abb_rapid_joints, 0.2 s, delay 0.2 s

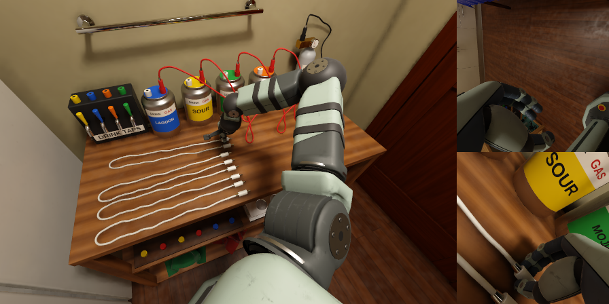R joints 139 63 16 107 47 25 -21, 465 -474 12, -3 -4 -100, 79 -61 0, 10, tips 12 26 104, 20 49 105, 5 49 105, -8 34 53. L joints 156 -2 -75 121 11 -70 42, 127 451 243, -6 -59 -81, 76 -55 35, 27, tips 13 -20 104, 20 -59 105, 5 -59 106, -8 -34 55. Torso joints 594. Base. Head -51 50. Camera 101 -60 582, 41 -50 -77, -77 -64 0
T_ROB_R: MoveAbsJ [138.6,63.3,15.8,106.9,47.3,24.7,-21.0], vmax, fine, tool0;
T_ROB_R: g_MoveTo 10.4;
T_ROB_R: Set_thumb [12.1,25.9,104.4];
T_ROB_R: Set_index [19.6,49.0,105.1];
T_ROB_R: Set_middle [5.0,48.9,105.1];
T_ROB_R: Set_ring [-8.2,33.8,52.6];
T_ROB_L: MoveAbsJ [156.2,-2.5,-74.9,121.2,10.8,-70.0,42.1], vmax, fine, tool0;
T_ROB_L: g_MoveTo 26.8;
T_ROB_L: Set_thumb [12.8,-19.7,103.9];
T_ROB_L: Set_index [19.8,-59.0,105.1];
T_ROB_L: Set_middle [5.1,-59.2,105.7];
T_ROB_L: Set_ring [-8.1,-33.8,55.4];
Set_torso [593.5];
Set_base [0.0,0.0,0.0];
Set_head [-50.5,50.0];

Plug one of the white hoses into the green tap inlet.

T_ROB_R: MoveAbsJ [145.5,63.2,15.1,108.2,52.4,21.6,-20.8], vmax, fine, tool0;
T_ROB_R: g_MoveTo 0.0;
T_ROB_R: Set_thumb [14.8,46.8,96.7];
T_ROB_R: Set_index [18.0,39.1,101.3];
T_ROB_R: Set_middle [4.5,39.2,100.2];
T_ROB_R: Set_ring [-8.2,33.9,51.0];
T_ROB_L: MoveAbsJ [156.3,-2.5,-75.0,121.3,10.8,-70.0,42.1], vmax, fine, tool0;
T_ROB_L: g_MoveTo 27.0;
T_ROB_L: Set_thumb [12.2,-18.7,103.7];
T_ROB_L: Set_index [19.8,-58.9,105.2];
T_ROB_L: Set_middle [5.6,-59.9,105.0];
T_ROB_L: Set_ring [-8.1,-33.8,55.5];
